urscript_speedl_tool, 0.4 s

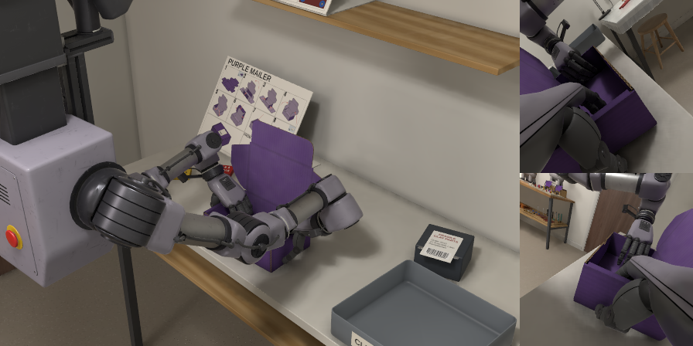R 42 1090 1467, -31 95 -9, -71 -17 68, 5, tips 18 38 122, 21 58 125, 5 58 124, -12 58 121, -32 64 109. L -105 1094 1626, 4 100 -1, -73 3 68, 70, tips 16 -3 124, 24 -87 126, 5 -88 125, -14 -83 122, -35 -82 109. Base. Camera 1872, -1 50 87, 100 2 0

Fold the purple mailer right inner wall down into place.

speedl(in_tool([-0.011, 0.004, -0.011, -0.03, -0.03, 0.05]), a=5) # right
rq_move(255) # right
set_thumb([0.000, 0.000, 0.000]) # right
set_index([0.000, 0.000, 0.000]) # right
set_middle([0.000, 0.000, 0.000]) # right
set_ring([0.000, 0.000, 0.000]) # right
set_little([0.000, 0.000, 0.000]) # right
speedl(in_tool([-0.046, 0.015, -0.118, 0.26, -0.16, 0.11]), a=5) # left
rq_move(64) # left
set_thumb([0.000, 0.000, 0.000]) # left
set_index([-0.001, -0.011, 0.001]) # left
set_middle([0.000, -0.007, 0.002]) # left
set_ring([-0.002, -0.021, 0.000]) # left
set_little([-0.006, -0.020, 0.000]) # left
set_base([0.000, 0.000, 0.000])
